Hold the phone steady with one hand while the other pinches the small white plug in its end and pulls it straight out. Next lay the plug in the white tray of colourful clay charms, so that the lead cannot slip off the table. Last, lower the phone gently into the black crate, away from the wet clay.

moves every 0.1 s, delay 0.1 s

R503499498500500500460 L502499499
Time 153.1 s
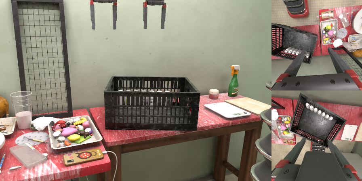C516 R522504538500600500593500536080e559438504 L466505504500600500407500464080e485437458

R500502497501498501460e504505503 L498501497501502500500
R494507494502495504460e507518504 L493506494501506500500
R484517487503489508460 L484514487503514499500
R472527479505483512473e511546493 L476523480505522498500
R461532469506477517500 L468531472507528497500
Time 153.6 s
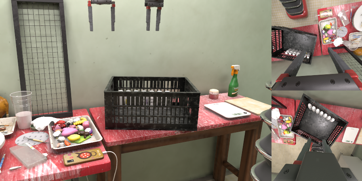C516 R519507536496600502591503542031e560444505 L463507502501600501404501472080e484439457

R455534460507472520500 L465537464508533497500
R452533453508470522500 L466540457508537497500
R453529448509469523500 L469542451509539497500
R457526444509469524500 L474542447509539497500
R461522440509469524500 L478541442509539497500
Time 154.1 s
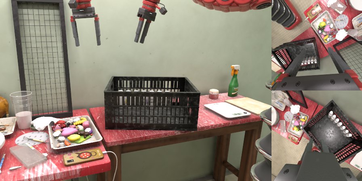C516 R502521520469595505566518573026e563467493 L450523488509599510402507517080e475448442

R466518437509469523500 L483539439509539497500
R472514433509469522500 L488539436509539497500
R477510432509470522500 L493538433509539497500
R483507431509471521500 L498538431508538496500
R488505429508471520500 L503536431508537496500
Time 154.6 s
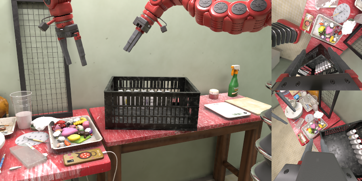C516 R489527495441581496524523594026e564487469 L445539464519597514424506564080e468459423

R493501431508472520500 L506533432508535497500
R497499438507475518500 L507528439507531498500
R500499450506481514500 L508522450505524498500
R501497466504487509500 L507514466503516499500
R501499481 L504507481502509499500
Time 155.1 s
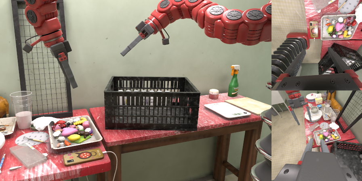C516 R487528471427566481488515598026e568496450 L447551440529595513457501590080e466466407

R501498492501496502500
L501500497
hold
hold
hold
hold
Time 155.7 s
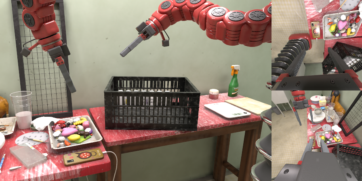C516 R487528468427564478482513598026e569498448 L447552437531594513462500592080e466468404

hold
R503498499 L502497500
L503497499
L503497499
hold
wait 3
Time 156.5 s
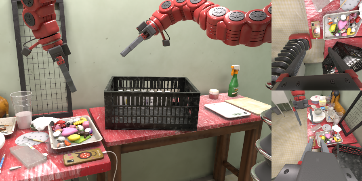C516 R488528468427564478482513598026e569498447 L448552437531594513462500592080e466467404

R501501499 L501501500
R501505499e500508501 L501505499e499507501
R502512499e500515501 L501512499e499514501
R502519499e500523501 L502519499e500521501
R501526499e500528500 L501526499e500527501
R501532499e501532501 L501532499e499532502
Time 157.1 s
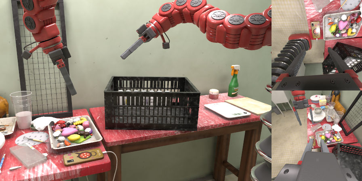C516 R488531468427564478482513598026e569501447 L448555437531594513462500592080e466470404

R501534499e501532501 L501533499e499533502
R502530500e501530501 L501530499e499531502
R502528500e500529500 L502528500e500529501
R502527499e500529500 L502527500e500530501
R501528499e500529500 L502528500e500530501
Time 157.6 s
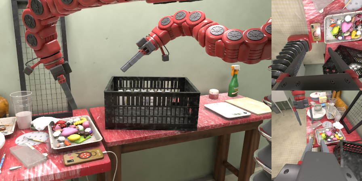C516 R488543468427564478482513598026e570513447 L447568437531594513462500592080e465482404

R501529499e500530501 L501528499e499531501
R501527500e500529501 L501527499e499529501
R501527500e500529501 L501527499e500530501
R501527499e500529501 L501528499e500530501
R501526499e500528500 L501526499e500529501
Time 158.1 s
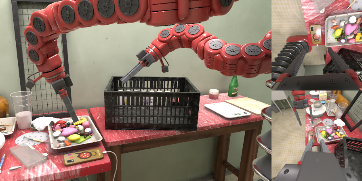C516 R488555468427564478482513598026e570524447 L448579437531594513462500592080e466493404

R501527499e500529500 L501527499e500530501
R501529499e500530500 L501529500e500531501
R501529500e500531501 L501529500e500532501
R501531500e500532501 L501530500e500532501
R501529500e500531501 L501529499e500532501
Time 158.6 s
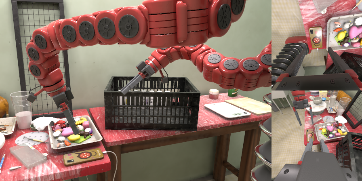C516 R488566468427564478482513598026e570536447 L448591437531594513462500592080e465505404

R502526499e499529500 L501526499e500530500
R502520499e499524500 L501520499e501525500
R501512499 L501512499e499517499
Re499508501 Le500509501
hold
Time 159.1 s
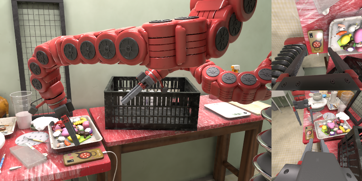C516 R488576468427564478482513598026e569546447 L447600437531594513462500592080e466515404

L502500500
hold
hold
L503504500
L505511501
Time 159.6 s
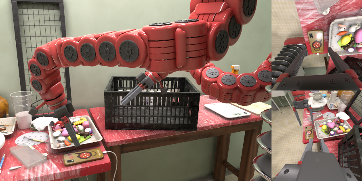C516 R488576468427564478482513598026e569547447 L448601437531594513462500592080e466516404

L508522502
L510532503
L512538503
L513538503
L511532504500500501500
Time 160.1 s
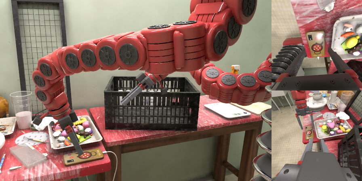C516 R488576468427564478482513598026e569547447 L451611438531594513462500592080e466521406

L509524503
L507516501
L504509500
hold
hold
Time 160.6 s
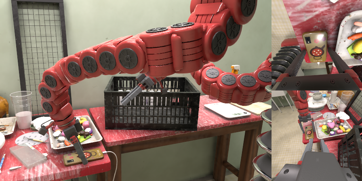C516 R488576468427564478482513598026e569547447 L453620439531594513462500592080e466526407

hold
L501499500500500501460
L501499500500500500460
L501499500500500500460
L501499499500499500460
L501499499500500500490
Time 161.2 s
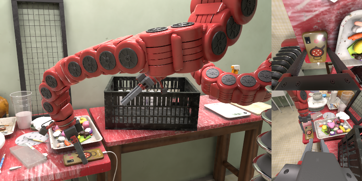C516 R488576468427564478482513598026e569547447 L453620439530594513462500592073e466526408

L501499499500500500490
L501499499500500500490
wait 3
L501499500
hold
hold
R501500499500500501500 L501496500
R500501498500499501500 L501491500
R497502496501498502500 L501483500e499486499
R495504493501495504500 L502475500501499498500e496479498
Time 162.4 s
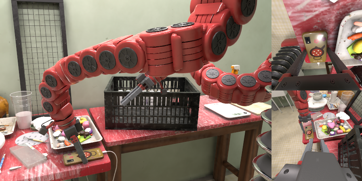C516 R487577468427564478482513597026e569547447 L453619439530595512461500592072e466526408

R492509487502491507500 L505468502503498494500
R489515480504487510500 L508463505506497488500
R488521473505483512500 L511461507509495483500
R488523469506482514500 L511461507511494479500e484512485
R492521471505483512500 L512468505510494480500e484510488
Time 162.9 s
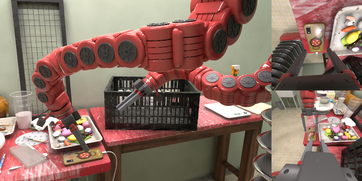C516 R483582461424557469467506594026e571551449 L455607441540590519458499591073e465520405

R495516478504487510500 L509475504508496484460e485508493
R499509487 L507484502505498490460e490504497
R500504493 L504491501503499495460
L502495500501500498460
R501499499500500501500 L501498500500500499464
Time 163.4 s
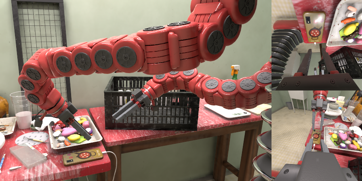C516 R481587454424551461454499589026e572557450 L457599442553580529453498588028e460522401

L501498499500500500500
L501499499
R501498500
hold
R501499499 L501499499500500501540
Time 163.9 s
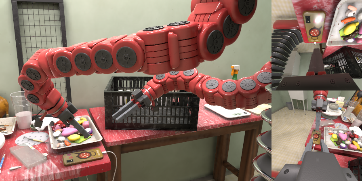C516 R481588454423550460454499589026e573557450 L457599442553579529453499588000e460522401

R501499499 L497502498498501504540e497489505
L493506495496502508540e496479508
L484512492492504515540e499473515
L479516487490506520540e503471519
L477514487489506521540e508476518
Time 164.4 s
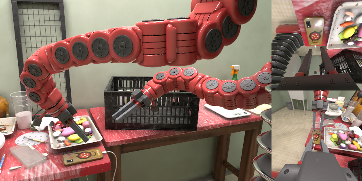C516 R481588454423550460454499589026e573557450 L454602441546585524456499590039e460517403

L480511488491505518534e507482516
L488507492494503512500
L494503495
L497499497499501503500
hold
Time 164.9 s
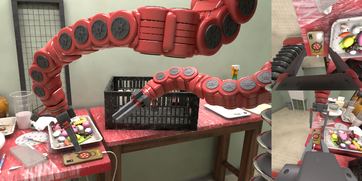C516 R481588454423550460454499589026e573557450 L448606437531594513461500592080e462511409

hold
hold
L504505501
L506513501
L509524502
L511532503
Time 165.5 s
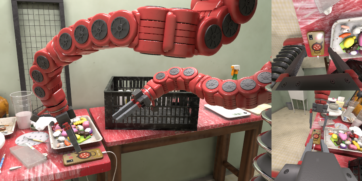C516 R481588454423550461454499589026e573557450 L448607437530594513461500592080e462511409

L511533503500501501500
L512529503
L509520502
L505512501
hold
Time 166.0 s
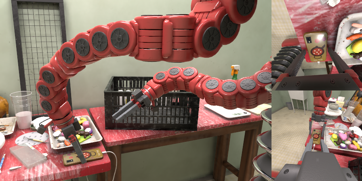C516 R481588454423550461454499589026e573557450 L452619438531594513462500593080e462520411

hold
L501501500500500500460
L501501500500500500460
L501501500500500500460
L502501500500500500490
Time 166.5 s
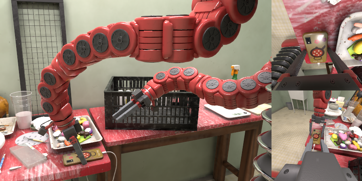C516 R482588454423550461454499589026e573557450 L452620439530595512462500593073e462520411

L502501500500500500490
L502501500500500500490
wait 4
L502498500
L502494500
L502486501
L502477500501499499500
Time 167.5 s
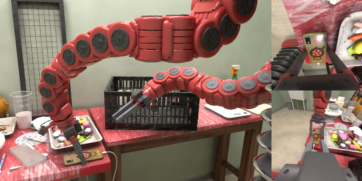C516 R481588454423550460454499589026e573557450 L453620439530595512462500593072e463520411

L503469501502498496500
L507464503505497491500
L511460507508495484500
L515458508511494479500
L514463507511494479500
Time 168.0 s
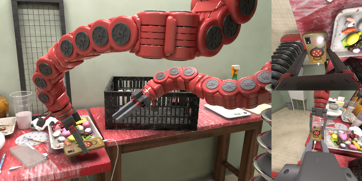C516 R481588454423550460454499589026e573557450 L454608440538591518459499591072e462515408

L511470505509495482500
L508481501
L505490500503498493500
hold
hold
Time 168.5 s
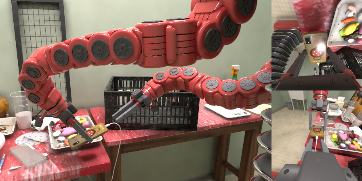C516 R481588454423550460454499589026e573557450 L458599442553580529454499589072e459518402

hold
hold
hold
R499500499
R495502497
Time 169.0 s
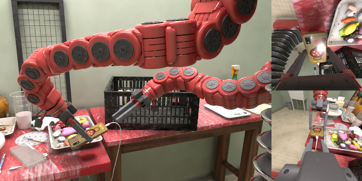C516 R481588454423550460454499589026e573557450 L457599442553579529453499588072e459519402

R490506494500500499500
R486509492501499499500
R484510490
R485509491501499499500
R489506493
